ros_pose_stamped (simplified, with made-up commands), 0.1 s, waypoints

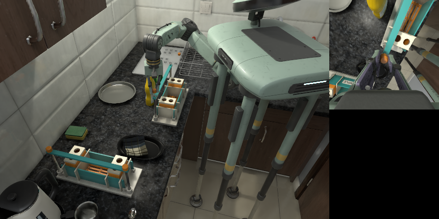R 228 418 215, 0 0 -100, -14 -99 0, 20. Base. Camera -719 579 907, 74 -17 -65, -22 -98 0
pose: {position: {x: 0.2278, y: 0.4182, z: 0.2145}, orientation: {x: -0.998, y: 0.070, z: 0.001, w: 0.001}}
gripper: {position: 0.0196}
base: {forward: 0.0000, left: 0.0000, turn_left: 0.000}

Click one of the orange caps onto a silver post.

pose: {position: {x: 0.2203, y: 0.4181, z: 0.2114}, orientation: {x: -0.998, y: 0.067, z: 0.000, w: 0.000}}
gripper: {position: 0.0122}
base: {forward: 0.0000, left: 0.0001, turn_left: 0.000}
